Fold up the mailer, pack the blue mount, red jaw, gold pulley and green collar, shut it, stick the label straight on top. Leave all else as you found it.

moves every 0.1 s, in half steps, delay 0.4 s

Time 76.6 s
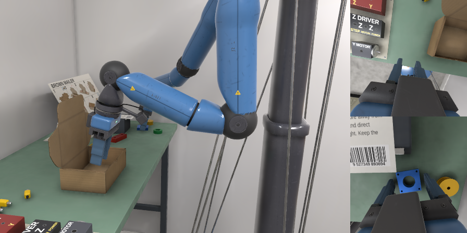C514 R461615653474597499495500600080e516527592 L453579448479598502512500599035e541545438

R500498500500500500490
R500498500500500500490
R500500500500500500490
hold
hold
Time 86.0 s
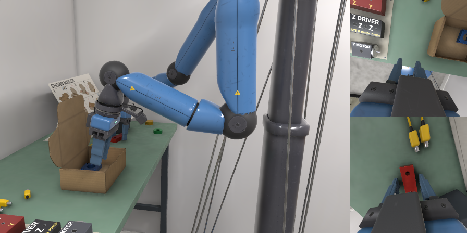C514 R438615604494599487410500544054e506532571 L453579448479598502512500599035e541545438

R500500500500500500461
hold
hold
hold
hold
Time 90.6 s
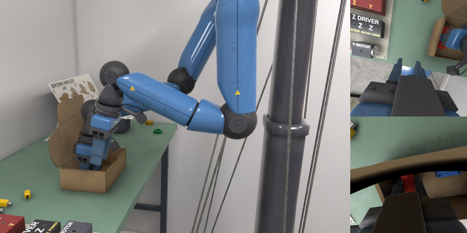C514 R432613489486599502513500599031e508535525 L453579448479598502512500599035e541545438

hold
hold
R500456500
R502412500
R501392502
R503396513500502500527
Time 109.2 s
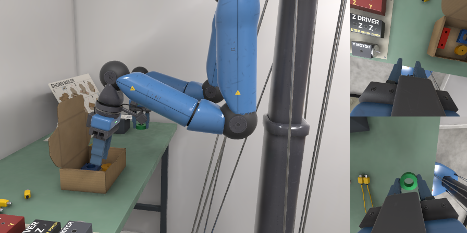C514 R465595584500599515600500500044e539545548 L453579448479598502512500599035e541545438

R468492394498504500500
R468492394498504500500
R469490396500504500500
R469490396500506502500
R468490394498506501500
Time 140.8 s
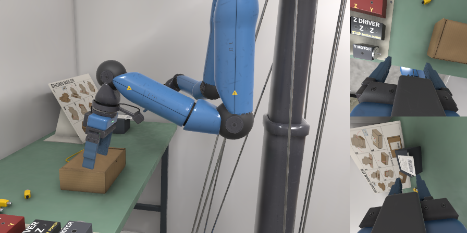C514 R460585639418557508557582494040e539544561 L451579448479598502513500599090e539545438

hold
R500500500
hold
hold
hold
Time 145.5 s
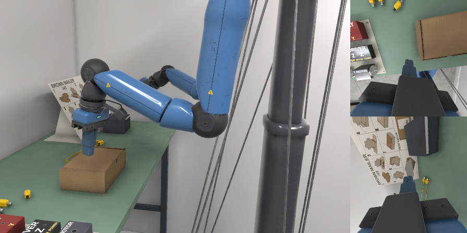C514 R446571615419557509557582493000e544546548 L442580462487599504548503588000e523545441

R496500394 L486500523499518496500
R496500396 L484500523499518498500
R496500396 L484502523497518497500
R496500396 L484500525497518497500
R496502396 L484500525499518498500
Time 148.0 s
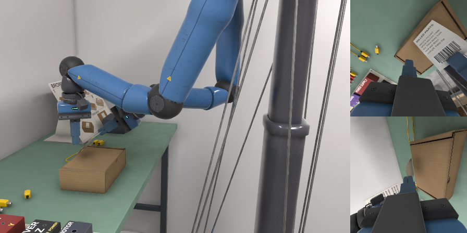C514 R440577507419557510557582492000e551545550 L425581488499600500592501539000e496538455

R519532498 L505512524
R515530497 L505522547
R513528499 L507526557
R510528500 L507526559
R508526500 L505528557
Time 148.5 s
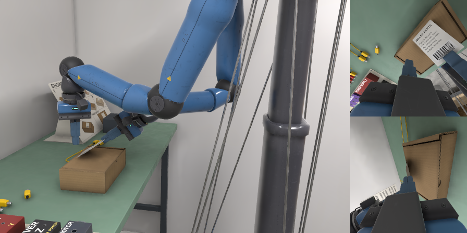C514 R443585507419557510557582492000e553545551 L425581488499600500592501539000e496538455

R508524500 L506534551
R504514499 L505544538
L504552526
L503540513
L501522504
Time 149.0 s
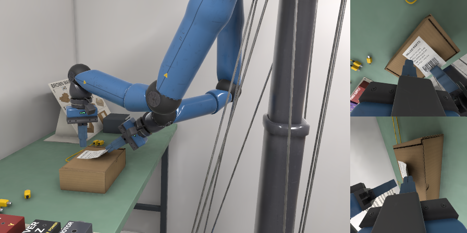C514 R447593507419557510557582492000e554545552 L427589503500600499592501539000e495536461

L500512502
hold
hold
R498500501 L500510500
hold
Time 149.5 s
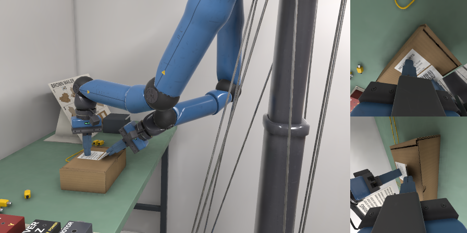C514 R447595507419557510557582492000e553545552 L428598509500600499592501539000e494534464

hold
L500510500
R498500501500500500510
hold
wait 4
R503498503
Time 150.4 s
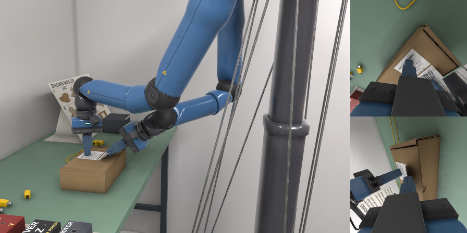C514 R447595507419557510557582493000e553545552 L428598509499600500592501539000e494535464

R511492505
R525486508
R541484518
R545482529500496498500
R531478534508488494500
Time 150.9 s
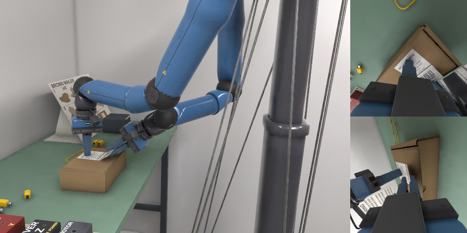C514 R448594507419557511557582493010e554545552 L428598509499600500592501539000e494535464

R516474537512482491500
R510472537513478489500
R509474539513478489500 L500506500
R507478541513478489500 L502500500
R506482543513478489500 L502492500
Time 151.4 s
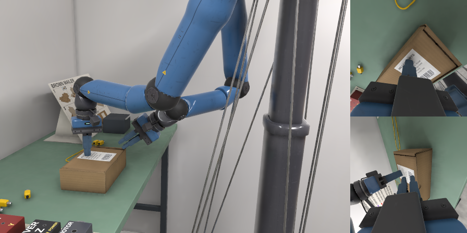C514 R457589513420559508560580499010e562543561 L428598509499600500592501539000e494535464

R508482545515478489500 L504484499
R508482543515478489500 L509482498
R508484543515478489500 L521488497
R506484545515478489500 L530492495
R504486546513478489500 L534496496
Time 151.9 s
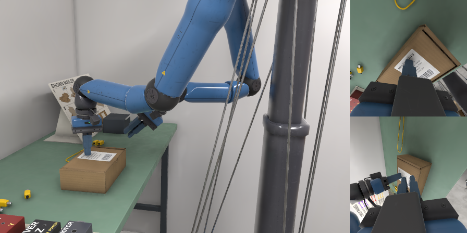C514 R460583525426568499566572521010e574540561 L428597509499600500592501539000e494535464

R501486548512478491500 L528500496
R503486548514478491500 L515506497
R505486547515478489500 L506514499
R505488547513478489500 L502516500
R503488540511482490500 L500516500
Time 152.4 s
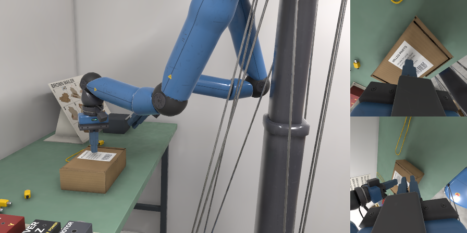C514 R462578537435576493566561544010e580539550 L435595508499600500592501539000e499537461

R503494521508490494500 L500516500
L500514500
hold
L502504500
L504488499
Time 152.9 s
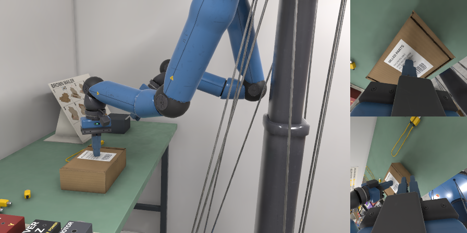C514 R463575549443582490561550562010e574541541 L436599508500600500592501539000e501538460

L517476498
L542478496
L553492494
L536512494
L513524497
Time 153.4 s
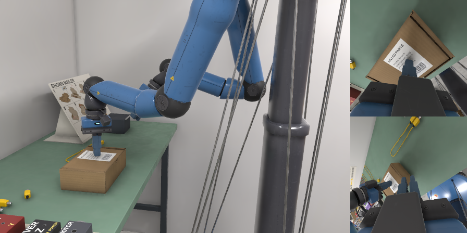C514 R463575549444582491561549562010e574541541 L437597508499600500592501539000e501538460

L500526500
L498518501
L498510501
hold
hold
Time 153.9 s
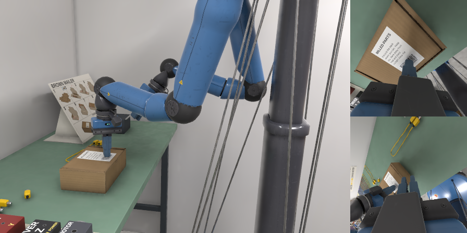C514 R464574549444582491561549562010e574541541 L445599506499600500592501539000e508541457

hold
hold
hold
R496502501
R493502503
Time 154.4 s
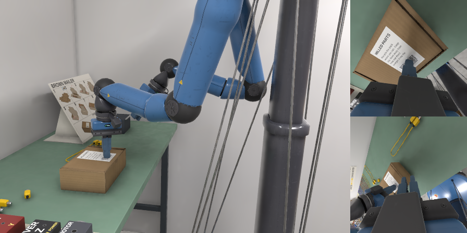C514 R464575548444582491561549563010e574541541 L445599506499600500592501539000e508541457

hold
hold
hold
R498502501500500500540 L500468492504486501500
R498502501500500500540 L503432478507472506540
R500500500500500500540 L510430449508468508540
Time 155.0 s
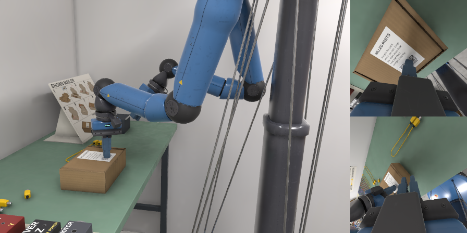C514 R463575549444582491561549562010e573541541 L445599506499600500592501539000e508541457

R502498499500500500540 L521450421509468506540
R502498499500500500540 L526460407509468506540
L525464403506468508540
L523466405506468508528
L522466407507470506500
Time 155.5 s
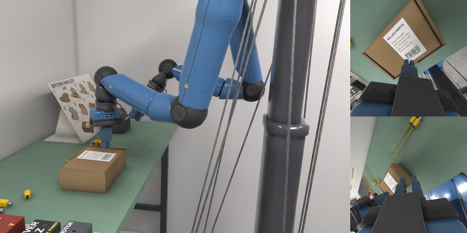C514 R462575549444582491561549562027e573541541 L446587499495600505583502556010e512543452

L520468416507472506500
L517472428505476505500
L512480449503482503500
L509490469501490502500
L504496484
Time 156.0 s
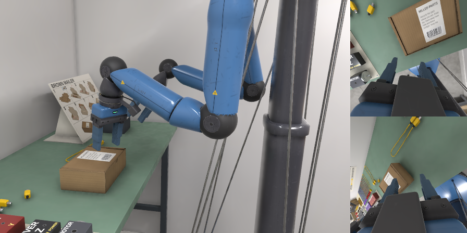C514 R463575549444582491561549562060e573541541 L453577473486599510563501577060e529546439

L499498494500498500500
hold
hold
hold
hold
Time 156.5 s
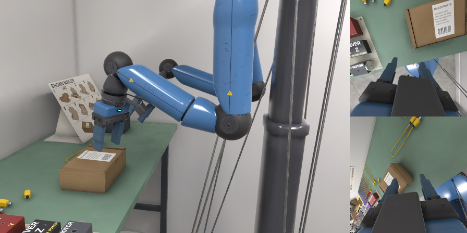C514 R463575549444582491561549562060e573541541 L455574463482598511554500584060e537545437

hold
R502498499
R504498499
hold
hold
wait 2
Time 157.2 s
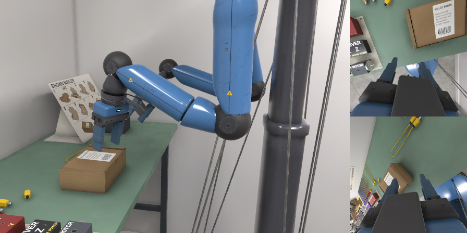C514 R463575549444582491561549562060e573541541 L455574463482598511554500584060e537545437

hold
hold
hold
hold
hold
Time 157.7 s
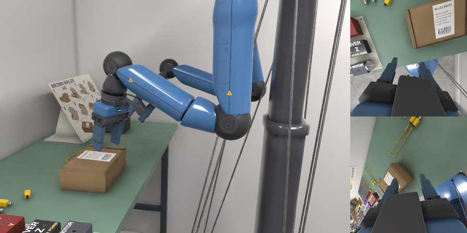C514 R463575549444582491561549562060e574541541 L455574463482598511554500584060e537545437

hold
hold
hold
hold
hold
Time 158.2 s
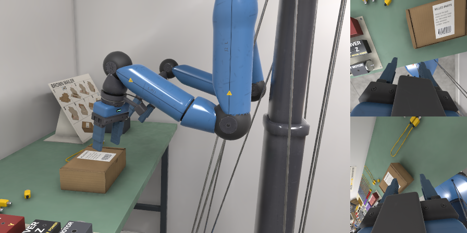C514 R463575549444582491561549562060e574541541 L455574463482598511554500584060e537545437

done
